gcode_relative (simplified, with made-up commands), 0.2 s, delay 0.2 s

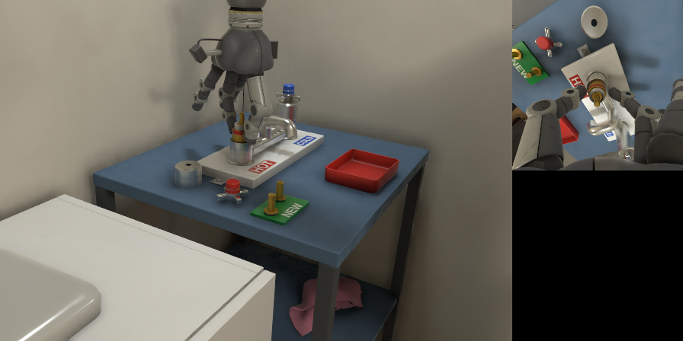R 645 81 87, 0 0 -100, 95 -30 0, 39, tips 0 -32 176, 30 124 157, 0 30 178, -30 122 159. Base. Camera 51 741 369, 59 -71 -38, -75 -66 4

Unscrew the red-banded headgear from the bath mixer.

G91 G1 X0.0 Y0.0 Z0.0 A0.0 B0.0 C-2.6 S39.1
